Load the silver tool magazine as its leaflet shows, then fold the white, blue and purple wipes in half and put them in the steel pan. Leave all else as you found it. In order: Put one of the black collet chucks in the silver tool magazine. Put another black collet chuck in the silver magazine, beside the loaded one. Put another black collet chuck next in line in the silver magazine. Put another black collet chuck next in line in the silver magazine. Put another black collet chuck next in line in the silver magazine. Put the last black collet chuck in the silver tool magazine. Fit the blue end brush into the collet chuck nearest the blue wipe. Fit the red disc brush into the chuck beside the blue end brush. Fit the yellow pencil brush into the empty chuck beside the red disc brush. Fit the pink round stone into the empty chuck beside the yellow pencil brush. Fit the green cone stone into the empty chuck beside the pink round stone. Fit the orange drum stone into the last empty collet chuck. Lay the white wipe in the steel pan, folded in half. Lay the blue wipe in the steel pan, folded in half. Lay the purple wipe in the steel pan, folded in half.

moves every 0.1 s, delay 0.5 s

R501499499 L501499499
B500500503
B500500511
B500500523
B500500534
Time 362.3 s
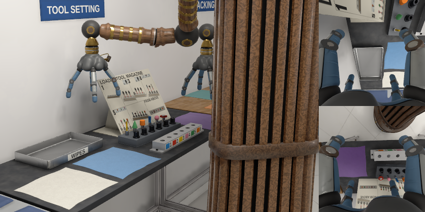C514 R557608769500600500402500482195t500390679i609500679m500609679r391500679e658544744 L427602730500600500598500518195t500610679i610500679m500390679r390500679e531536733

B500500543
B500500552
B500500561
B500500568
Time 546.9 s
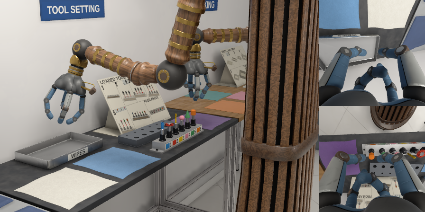C514 R542612765500600500402500482000t500461679i534500679m500474613r466500679e645532779 L403612668465591478529489405000t500540679i535500679m500526613r465500679e512562623

L511499508496497510500e502501498
L511498508497497510500e502500497
L511498509498498510500e502500497
L512497510498498511500e503501498
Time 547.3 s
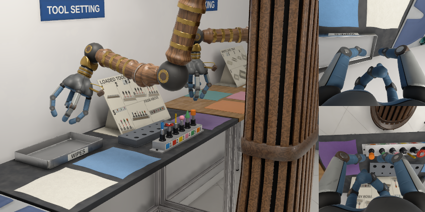C514 R542612765500600500402500482000t500461679i534500679m500474613r466500679e645532779 L406612671456585469537486408000t500540679i535500679m500526613r465500679e513563622

L513497510499499511500e503501498
L514496511499499511500e503501497
L515496511500499511500e503500498
L516497513501500511500e503501498
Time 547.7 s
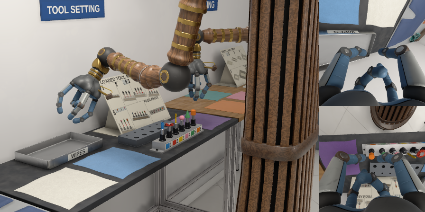C514 R542612765500600500402500482000t500461679i534500679m500474613r466500679e645532779 L410611675446576463543487411000t500540679i535500679m500526613r465500679e515563620

L516496513501501511500e503501498
L516496513501501511500e502501498
L516496512501502510500e501500498
L515496512500504508500e500500497
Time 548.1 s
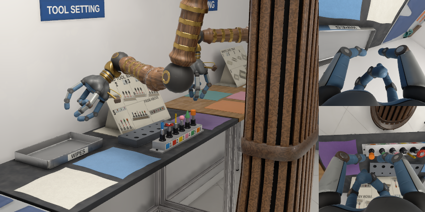C514 R542612765500600500402500482000t500461679i534500679m500474613r466500679e644532779 L417609681434564461547494412000t500540679i535500679m500526613r465500679e518564619

L513495511498506506500e499500497
L510496509495507503500e496500496
L507498507492509500500e493499495
L503499504490510498500e490499493
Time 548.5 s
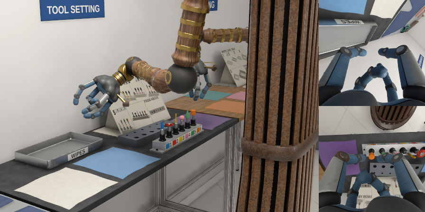C514 R542612765500600500402500482000t500461679i534500679m500474613r466500679e644532779 L422607686425554463546503411000t500540679i535500679m500526613r465500679e520564618

L499501499488510495500e488498491
L495503496487511493500e485497489
L492505493488511491500e482497487
L489506489489510489500e480496484
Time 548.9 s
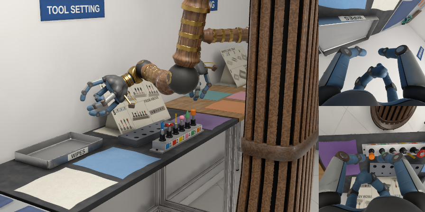C514 R542612765500600500402500482000t500461679i534500679m500474613r466500679e644532779 L428605692417546469535499406000t500540679i535500679m500526613r465500679e520564616

L487506486491509487500e478495483
L487506485494508487500e478493481
L489506485497506488500e479493481
L491504485499505488500e480492482
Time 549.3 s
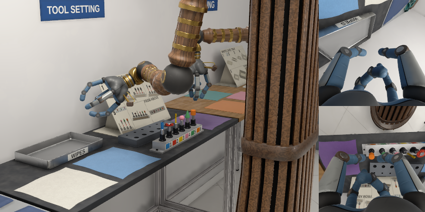C514 R542612765500600500402500482000t500461679i534500679m500474613r466500679e644532779 L426607692417548473518478404000t500540679i535500679m500526613r465500679e514563611

L493503486500505488500e481492482
L494502487501504489500e482492483
L496501488502503489500e483492484
L497500487502503490500e484491483
